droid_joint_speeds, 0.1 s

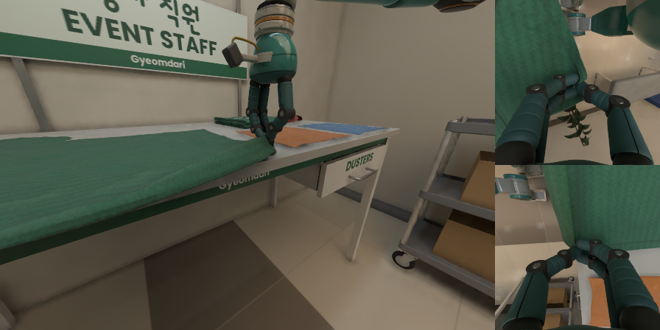R joints 102 92 -61 132 100 -88 66, 398 -258 849, 1 0 -100, 100 -1 1, 0, tips 0 -4 142, 12 6 145, -12 4 144. L joints 104 91 -66 140 -59 91 -107, 271 235 852, -39 0 -92, -92 0 39, 0, tips 0 6 142, 12 -6 145, -12 -7 145. Torso joints 339. Base. Head -34 20. Camera 166 -52 901, 78 -53 -34, -56 -83 0

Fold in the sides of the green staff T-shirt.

[0.01, 0.02, 0.01, 0.02, 0.02, -0.01, 0.01, 1.00, 0.000, 0.000, 0.000, 0.000, 0.000, 0.000, 0.000, 0.000, 0.000, -0.02, 0.01, 0.00, -0.02, 0.05, 0.00, -0.05, 1.00, 0.000, 0.000, 0.000, 0.000, 0.000, 0.000, 0.000, 0.000, 0.000, 0.000, 0.000, 0.000, 0.00, 0.00, 0.00]
